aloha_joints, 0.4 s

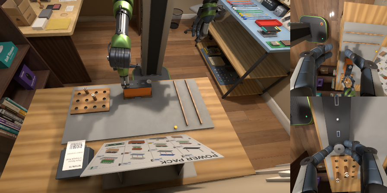R joints 6 37 33 -5 -109 -9, 575 -281 125, 1 2 -100, 100 4 1, 27, tips 0 -23 145, 12 21 146, -12 22 147. L joints -21 -6 123 -13 -80 -161, 455 103 306, 0 -1 -100, 100 0 0, 30, tips 0 24 145, 12 -23 146, -12 -23 147. Torso joints 840. Base. Camera 1040 -245 688, -54 9 -84, 11 99 3
[-0.364, -0.098, 2.151, -0.226, -1.388, -2.810, 0.23, 0.000, 0.024, 0.145, 0.012, -0.023, 0.146, -0.012, -0.023, 0.147, 0.109, 0.640, 0.581, -0.086, -1.896, -0.154, 0.21, 0.000, -0.023, 0.145, 0.012, 0.021, 0.146, -0.012, 0.022, 0.147, 0.840, 0.000, 0.000, 0.000]

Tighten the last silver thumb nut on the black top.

[-0.364, -0.098, 2.151, -0.225, -1.388, -2.810, 0.24, 0.000, 0.023, 0.145, 0.012, -0.022, 0.146, -0.012, -0.023, 0.147, -0.004, 0.430, 0.938, -0.636, -1.651, -1.142, 0.21, 0.000, -0.022, 0.146, 0.012, 0.021, 0.146, -0.012, 0.021, 0.146, 0.840, 0.000, 0.000, 0.000]
